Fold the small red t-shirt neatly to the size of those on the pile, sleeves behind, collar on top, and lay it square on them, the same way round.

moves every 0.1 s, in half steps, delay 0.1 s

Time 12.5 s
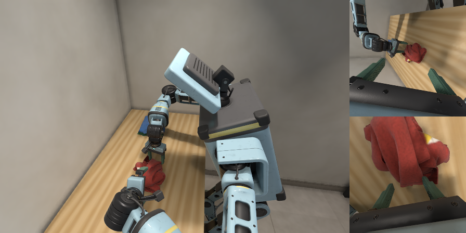C532 R473702445500600499408500539072e492627517 L472647364511558581492582443110e530621277

R500510498
R500512500
R500512500
R500512500
R500512500
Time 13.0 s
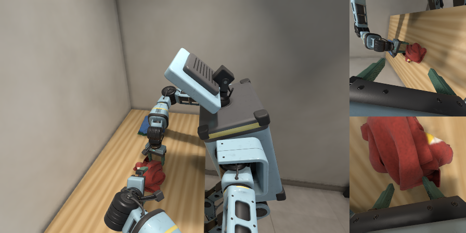C532 R473705445500600499408500539072e492629516 L472647364511558581492582443110e530621277

R500512500
R500510500
R500510500
R500512498500500498500e497500494
R500512498500500498497
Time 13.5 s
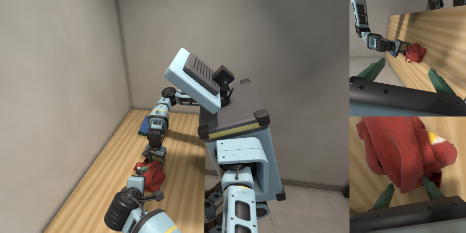C532 R473709445500600499408501539072e492631516 L472647364511558581492582443110e530621277

R500510498500500500496
R502510500
R502506500500500500503
R500502500
hold
